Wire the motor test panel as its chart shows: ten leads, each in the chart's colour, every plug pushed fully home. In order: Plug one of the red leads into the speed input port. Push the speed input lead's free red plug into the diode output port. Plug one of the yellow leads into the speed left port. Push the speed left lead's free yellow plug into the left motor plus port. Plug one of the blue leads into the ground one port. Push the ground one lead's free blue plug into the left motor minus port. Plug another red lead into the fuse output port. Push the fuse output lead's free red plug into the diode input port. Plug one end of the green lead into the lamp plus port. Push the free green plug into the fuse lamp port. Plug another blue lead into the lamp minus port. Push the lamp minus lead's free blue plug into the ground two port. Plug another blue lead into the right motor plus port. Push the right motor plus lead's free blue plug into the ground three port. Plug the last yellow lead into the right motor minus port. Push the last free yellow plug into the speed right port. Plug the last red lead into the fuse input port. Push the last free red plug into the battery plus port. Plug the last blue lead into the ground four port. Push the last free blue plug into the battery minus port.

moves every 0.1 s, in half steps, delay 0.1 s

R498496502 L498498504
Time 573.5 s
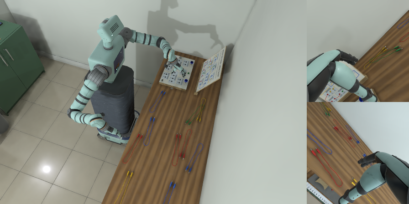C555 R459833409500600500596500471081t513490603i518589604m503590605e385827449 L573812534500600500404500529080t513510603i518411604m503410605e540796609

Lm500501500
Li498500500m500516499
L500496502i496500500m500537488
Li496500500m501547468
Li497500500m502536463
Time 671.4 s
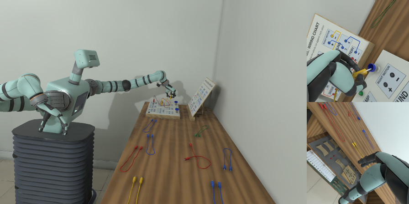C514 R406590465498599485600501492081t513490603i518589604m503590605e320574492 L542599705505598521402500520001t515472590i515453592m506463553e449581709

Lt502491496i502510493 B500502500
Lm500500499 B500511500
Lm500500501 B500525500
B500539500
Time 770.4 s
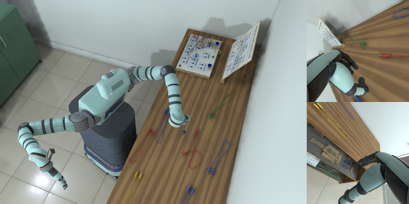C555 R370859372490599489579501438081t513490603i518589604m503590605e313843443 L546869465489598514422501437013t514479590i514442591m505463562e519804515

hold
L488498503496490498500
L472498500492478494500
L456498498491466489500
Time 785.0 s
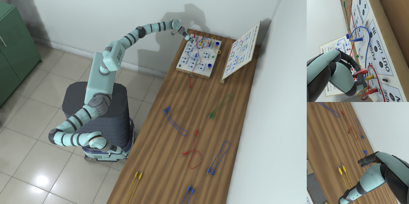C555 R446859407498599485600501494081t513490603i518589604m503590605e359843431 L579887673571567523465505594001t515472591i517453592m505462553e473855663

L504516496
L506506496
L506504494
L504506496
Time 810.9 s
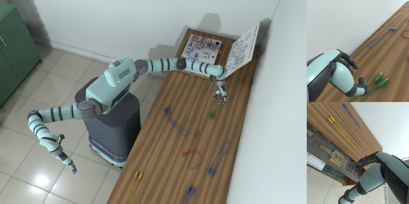C555 R379859394490599489579501439081t513490603i518589604m503590605e321843464 L606879513463587468434500575014t514479590i514442592m506464562e548857583

L496572500475492527500
L494570498481492519500
L492554498489496509500
L492534498
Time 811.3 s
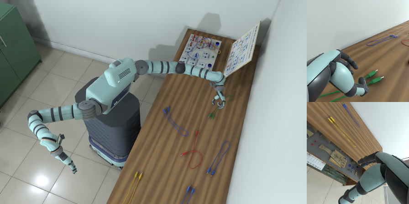C555 R379859394490599489579501439081t513490603i518589604m503590605e321843464 L605894512451572451429500571014t514479590i514442592m506464562e546868583

L496514500500500500500
hold
hold
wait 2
L498496500
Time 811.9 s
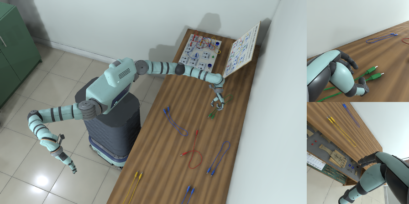C555 R379859394490599489579501439081t513490603i518589604m503590605e321843464 L605898511451572451429500571014t514479590i514442592m506464562e545871583

hold
L496496500
hold
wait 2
L487518489500494500500
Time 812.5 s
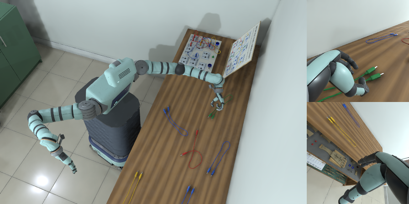C555 R379859394490599489579501439081t513490603i518589604m503590605e321843464 L604897511451572451429500571014t514479590i514442592m506464562e545871583

L477538479500490500500
L479536481
L485524487
L483510485
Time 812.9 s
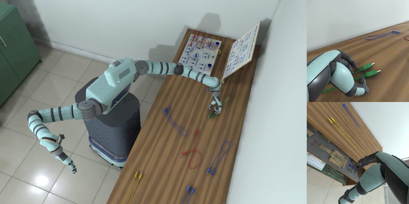C555 R379859394490599489579501439081t513490603i518589604m503590605e321843464 L601904507453572449426500568014t514479590i514442592m506464562e543876585

L479500479
L477498477
L477498479
L487504489
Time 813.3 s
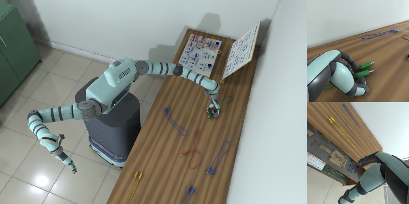C555 R379859394490599489579501439081t513490603i518589604m503590605e321843464 L597906503453572449426500568014t514479590i514442592m506464562e543877586

L498508500
L500506504
hold
Li500500501m499500501
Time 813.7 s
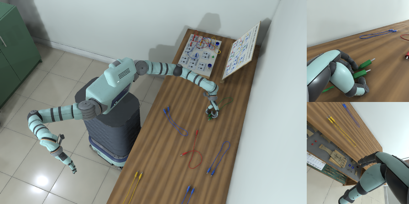C555 R379859394490599489579501439081t513490603i518589604m503590605e321843464 L596907501453572449426500568013t514479590i514442591m506464562e542878586

hold
hold
Li499500501
hold
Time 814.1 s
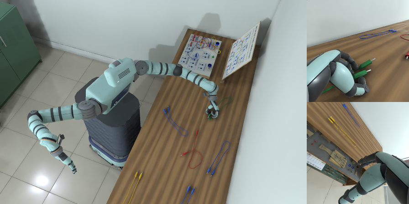C555 R379859394490599489579501439081t513490603i518589604m503590605e321843464 L596907501453572449426500568013t514479590i515442591m505464563e542878586

Lt500497500i499502501
Lt500495500i500504501
Li500505500
Li499499500
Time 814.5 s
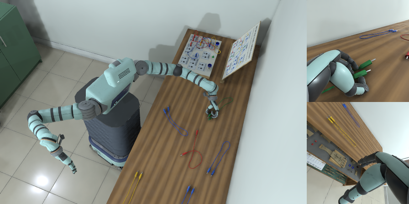C555 R379859394490599489579501439081t513490603i518589604m503590605e321843464 L596907501453572449426501568011t514477591i515443591m505464563e542878586

L498502502t500498500i499498500
Lt500501500i500500501
Lt500498498i501506499m501500499
Lt501490494i502513494m501500497
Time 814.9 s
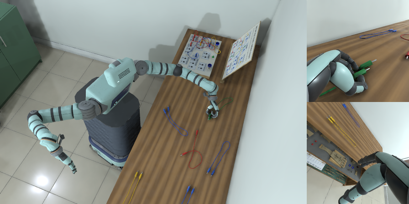C555 R379859394490599489579501439081t513490603i518589604m503590605e321843464 L596907501453572449426500568008t514474591i515444591m505464563e542878586

Lt503481489i504520488
Lt503480489i504518489m500500497
Li503516491m500500497
Lt502480488
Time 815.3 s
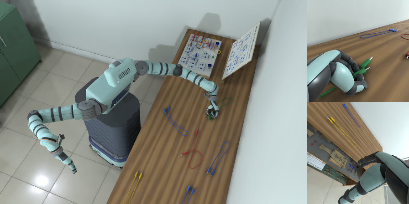C555 R379859394490599489579501439081t513490603i518589604m503590605e321843464 L596907501453572449426500568002t515472589i516452588m506463560e542878586

Lt503479488i504517490m500500497
Lt503479487i504518488
Lt503479486i504519487m500500497
hold
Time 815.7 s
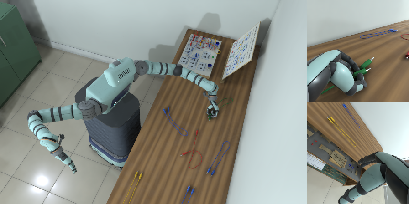C555 R379859394490599489579501439081t513490603i518589604m503590605e321843464 L596907501453572449426500567001t515471590i515451591m506463556e542878586

L498498502
L498480504t503478485i505520486m500499498
L499454510e507472512
L502424528500498498500t503481488i504518488
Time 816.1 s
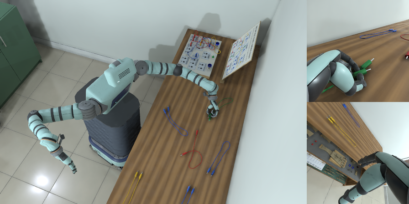C555 R379859394490599489579501439081t513490603i518589604m503590605e321843464 L596905502453572449426500567001t515470590i515451591m506463554e543877586

L503406550500496494500t502485491i503514491m500499498
L502406574503496488500t502487493i503513492m500500499
L503418592505494482500t502485491i503515490
L506432605505494478500t502483490i504517489
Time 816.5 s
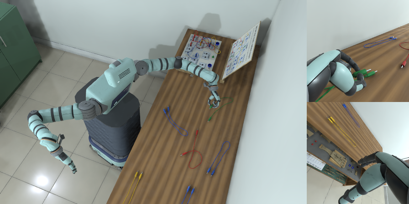C555 R379859394490599489579501439081t513490603i518589604m503590605e321843464 L597887512459575449424503565001t515470590i515451592m506462552e542866597

L508444613507494478500t502481488i504518487m500500501
L508454617511492477500t503479486i505520485
L505462620513492475500t504478485i505521484
L505468620515492477500
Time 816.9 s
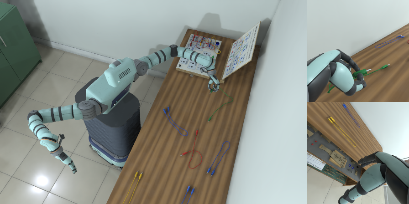C555 R379859394490599489579501439081t513490603i518589604m503590605e321843464 L599875537476584451422513561001t514470590i515451592m506462552e534854615

L506474618519494477500
L504478618521496475500
L505482622524494473500
L507486627527492475500
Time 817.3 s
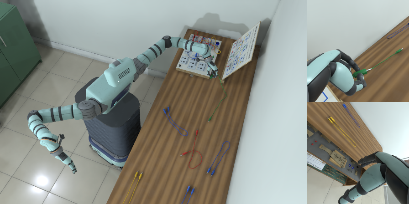C555 R379859394490599489579501439081t513490603i518589604m503590605e321843463 L601870563495593462422520559001t515470591i515451592m506462553e522847627

L507490627529494476500
L507496625531496476500
L507498623533496476500
L507502623537496474500
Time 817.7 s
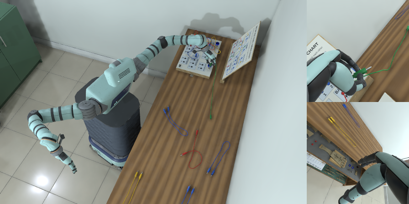C555 R379859394490599489579501439081t513490603i518589604m503590605e321843463 L603868590515597482424523561001t515470591i515452592m506462553e515854634

L507506625539496474500
L505510624541496476500
L505514622545498476500
L506518618549498477500
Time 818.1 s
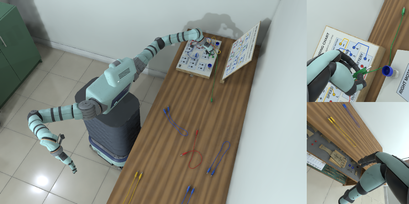C555 R379859394490599489579501439081t513490603i518589604m503590605e321843463 L606869618534594510427519565000t515470591i515452592m506462553e509860637

L506524610549500477500
L503526590547500481500
L500526570541500484500
L499526546529500490500
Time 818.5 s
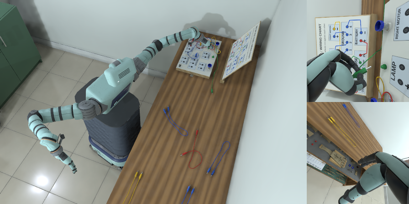C555 R379859394490599489579501439081t513490603i518589604m503590605e321843463 L608874642549577541430507571000t515470591i515452592m506462553e505867639

L499522526518500495500
L497510512t503479486i505518486
L498502504t502483489i503515489m500500499
Lt501487493i502511493
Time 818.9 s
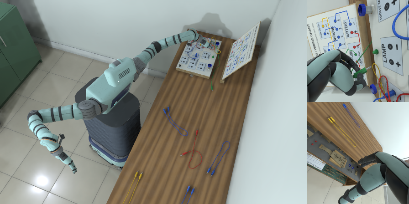C555 R379859394490599489579501439081t513490603i518589604m503590605e321843463 L608878649553568551430500572000t515470591i515452592m506462553e503871639

Lt501489494i502509494
Li501510494
hold
hold
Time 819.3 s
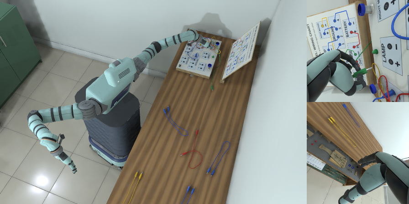C555 R379859394490599489579501439081t513490603i518589604m503590605e321843463 L608878649552568551430500572001t514470591i517452592m506462552e503871639

hold
hold
hold
hold
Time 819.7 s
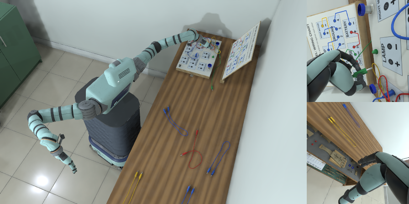C555 R379859394490599489579501439081t513490603i518589604m503590605e321843463 L608878649552568551430500572001t514470591i518452592m506462552e503871639

L496512504494500494500
L496530506491500487500
L496540504493500490500
L498544502t503489493m500500501
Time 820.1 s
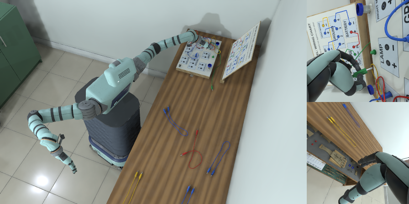C555 R379859394490599489579501439081t513490603i518589604m503590605e321843463 L608882649555567549430506571001t514470591i518452592m506462552e501876638

L500538502
L500526500500500498500
L504516500
L508506502
